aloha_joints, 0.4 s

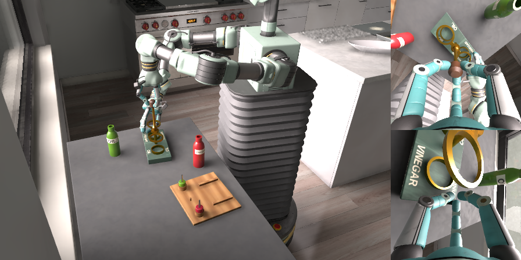R joints 88 22 -117 94 -146 22 -70, 591 51 41, 43 64 -63, 90 -22 39, 8, tips 0 -12 146, 11 6 147, -10 7 147. L joints 107 27 -97 82 -112 113 10, 553 146 227, 0 0 -100, 99 -14 0, 21, tips 0 18 144, 16 -11 144, -16 -7 144. Torso joints 385. Base. Camera 623 1353 880, -17 -82 -55, -98 20 0
[1.871, 0.469, -1.700, 1.439, -1.956, 1.971, 0.171, 0.15, 0.000, 0.018, 0.144, 0.016, -0.011, 0.144, -0.016, -0.007, 0.144, 1.534, 0.386, -2.038, 1.644, -2.552, 0.380, -1.217, 0.06, 0.000, -0.012, 0.146, 0.011, 0.006, 0.147, -0.010, 0.007, 0.147, 0.385, 0.000, 0.000, 0.000]

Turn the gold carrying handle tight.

[1.919, 0.463, -1.776, 1.443, -1.869, 1.895, -0.921, 0.04, 0.000, -0.007, 0.128, -0.014, 0.014, 0.117, 0.019, 0.007, 0.117, 1.528, 0.382, -2.044, 1.637, -2.553, 0.385, -1.219, 0.10, 0.000, -0.020, 0.149, 0.011, 0.006, 0.147, -0.010, 0.007, 0.147, 0.385, 0.000, 0.000, 0.000]
